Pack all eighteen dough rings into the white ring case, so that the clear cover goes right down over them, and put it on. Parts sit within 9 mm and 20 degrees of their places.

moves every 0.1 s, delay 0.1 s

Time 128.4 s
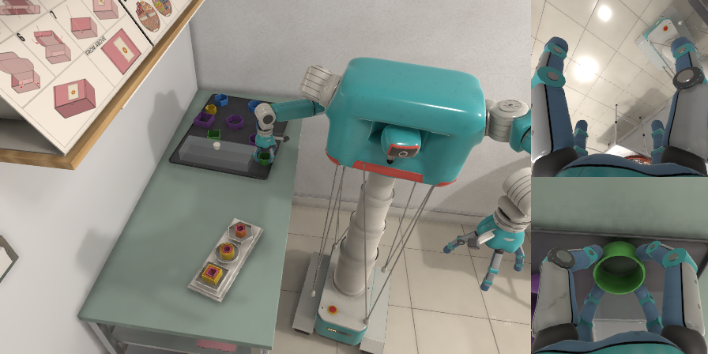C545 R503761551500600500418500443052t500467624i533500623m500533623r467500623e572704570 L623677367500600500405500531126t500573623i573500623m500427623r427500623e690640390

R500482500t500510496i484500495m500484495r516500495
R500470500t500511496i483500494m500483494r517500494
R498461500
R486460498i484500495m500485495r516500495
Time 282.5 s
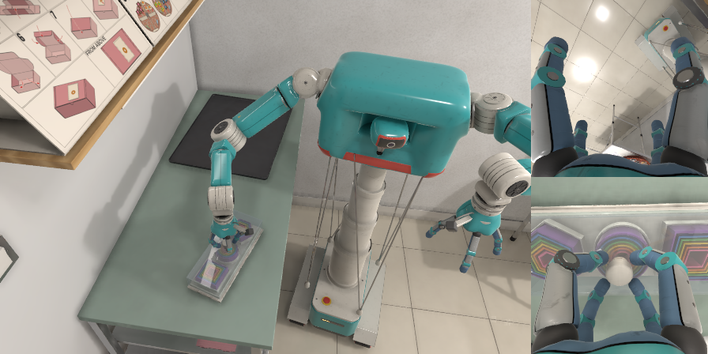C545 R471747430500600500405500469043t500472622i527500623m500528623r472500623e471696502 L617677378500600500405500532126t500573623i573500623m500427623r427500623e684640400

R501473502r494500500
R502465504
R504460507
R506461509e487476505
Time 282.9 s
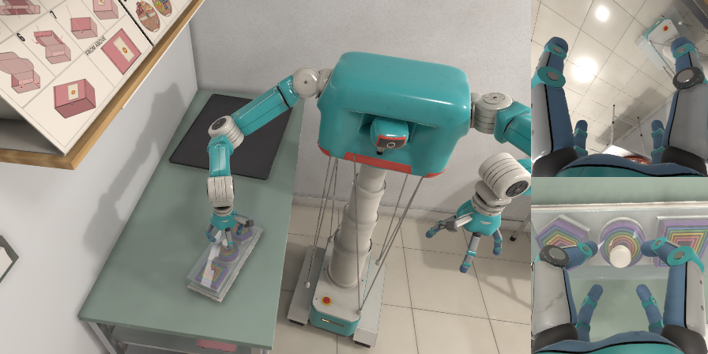C545 R471736430500600500405500469066t500460623i539500623m500540623r461500623e469692502 L617677378501600500405500532126t500573623i573500623m500427623r427500623e684640400

R508467511e484468508
R507475512e487472508
R506483510e492483507
R504490506e496491504
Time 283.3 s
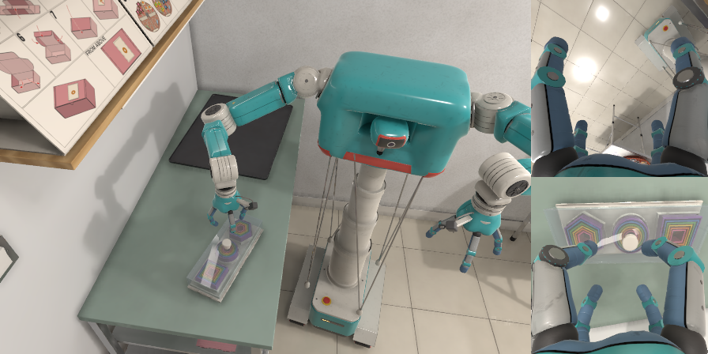C545 R474722434500600500405500469066t500460623i540500623m500540623r460500623e464681505 L617677378500600500405500532126t500573623i573500623m500427623r427500623e684640400

R502495503
hold
R500499501
hold
hold
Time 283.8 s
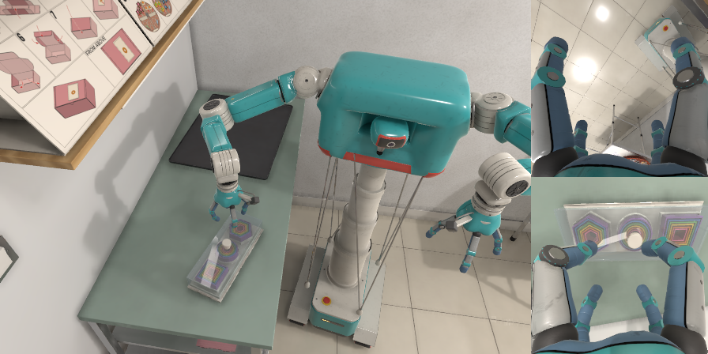C545 R475720436500600500405500469066t500460623i540500623m500540623r460500623e463678506 L617677378500600500405500532126t500573623i573500623m500427623r427500623e684640400

hold
R500499500
hold
hold
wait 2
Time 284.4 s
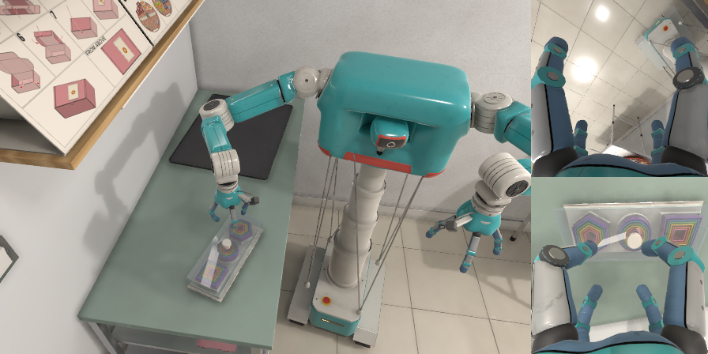C545 R475720435500600500405500469066t500460623i540500623m500540623r460500623e463678506 L617677378500600500405500532126t500573623i573500623m500427623r427500623e684640400

hold
hold
hold
hold
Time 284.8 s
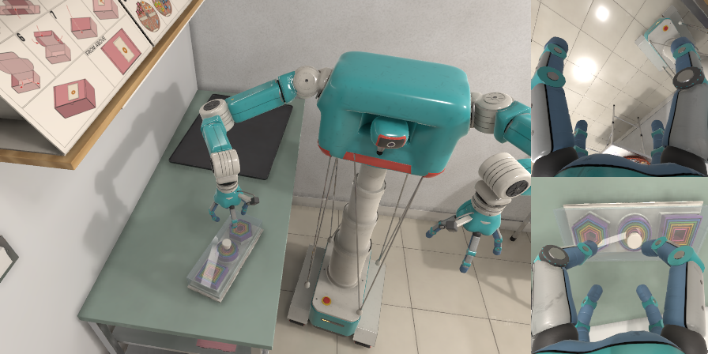C545 R475720435500600500405500469066t500460623i540500623m500540623r460500623e463678506 L617677378500600500405500532126t500573623i573500623m500427623r427500623e684640400

hold
hold
hold
hold
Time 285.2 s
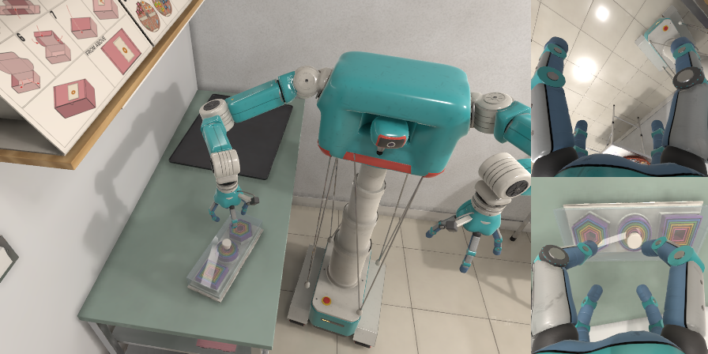C545 R475720435500600500405500469066t500460623i540500623m500540623r460500623e463678506 L617677378500600500405500532126t500573623i573500623m500427623r427500623e684640400

done
